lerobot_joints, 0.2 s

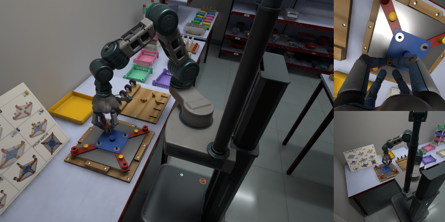R joints 47 -96 23 108 0 49 -17, 421 158 79, 0 0 -100, 41 91 0, 29, tips 0 -24 157, 24 0 158, 0 24 157, -24 0 158. Torso joints 592. Base. Camera 24 777 754, 17 -75 -63, -95 -29 9
{"j1.pos": 47.3, "j2.pos": -95.7, "j3.pos": 22.7, "j4.pos": 107.9, "j5.pos": 0.0, "j6.pos": 49.5, "j7.pos": -17.3, "grip.pos": 18, "thumb_x.pos": 0.0, "thumb_y.pos": -24.0, "thumb_z.pos": 157.2, "index_x.pos": 24.4, "index_y.pos": 0.0, "index_z.pos": 157.5, "middle_x.pos": 0.0, "middle_y.pos": 24.2, "middle_z.pos": 157.2, "ring_x.pos": -24.4, "ring_y.pos": 0.0, "ring_z.pos": 157.8, "t1.pos": 592.2, "forward.pos": 0.0, "left.pos": 0.0, "turn_left.pos": 0.0}

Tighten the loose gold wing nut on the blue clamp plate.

{"j1.pos": 46.3, "j2.pos": -94.8, "j3.pos": 22.1, "j4.pos": 108.9, "j5.pos": 0.1, "j6.pos": 49.1, "j7.pos": -38.8, "grip.pos": 18, "thumb_x.pos": 0.0, "thumb_y.pos": -24.1, "thumb_z.pos": 156.4, "index_x.pos": 24.2, "index_y.pos": 0.0, "index_z.pos": 157.7, "middle_x.pos": 0.0, "middle_y.pos": 24.6, "middle_z.pos": 157.4, "ring_x.pos": -24.3, "ring_y.pos": 0.0, "ring_z.pos": 157.9, "t1.pos": 592.3, "forward.pos": 0.0, "left.pos": 0.0, "turn_left.pos": 0.0}
